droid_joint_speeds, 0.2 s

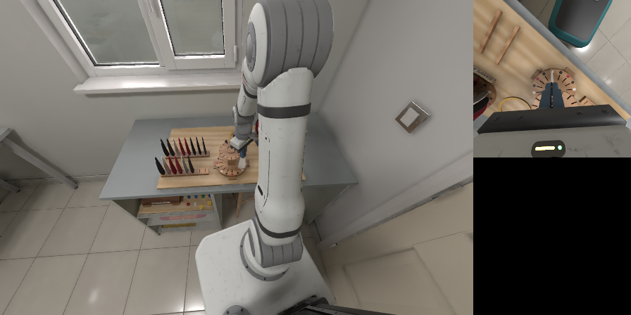R joints 10 18 129 -2 34 -37, 444 -74 162, -2 -1 -100, -47 88 0, 2. Torso joints 516. Base. Head -20 52. Camera -6 124 760, 58 -22 -78, -35 -94 0

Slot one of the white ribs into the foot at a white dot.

[-0.06, 0.04, -0.08, -0.12, 0.11, 0.16, 1.00, 0.000, 0.000, 0.000, 0.00, 0.00, 0.00]
